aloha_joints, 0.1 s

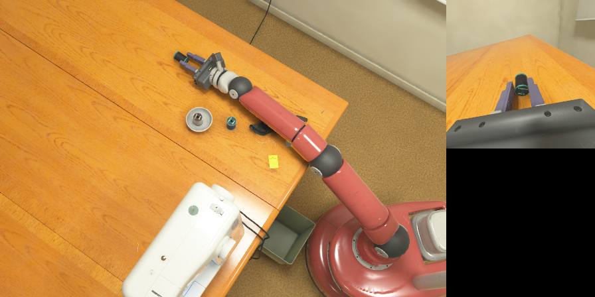R joints 53 54 1 37 20 13 159, 618 -694 33, 66 -72 -22, -74 -68 0, 28. Torso joints 180. Camera 666 105 1453, -7 -31 -95, -98 19 1
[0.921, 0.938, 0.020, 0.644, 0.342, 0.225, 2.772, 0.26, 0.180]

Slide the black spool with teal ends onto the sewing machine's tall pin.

[0.974, 0.886, 0.128, 0.749, 0.350, 0.179, 2.683, 0.11, 0.180]
